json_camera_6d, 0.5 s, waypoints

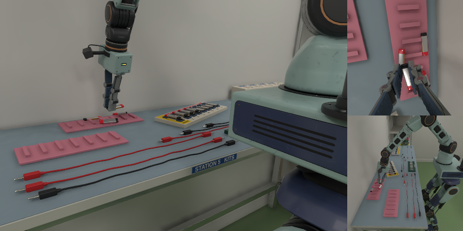R -208 -40 869, -21 86 46, -67 -47 57, 15. Base. Camera 284, 4 -96 -27
{"arm": {"position": [-0.208, -0.040, 0.869], "rotation": [-0.714, 0.191, -0.674, -0.668, -0.472, 0.575], "gripper": 0.015}, "base": [0.000, 0.000, 0.000]}

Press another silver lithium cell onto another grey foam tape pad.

{"arm": {"position": [-0.099, -0.058, 0.930], "rotation": [-0.155, 0.375, -0.914, -0.977, -0.196, 0.085], "gripper": 0.011}, "base": [0.000, 0.000, 0.000]}
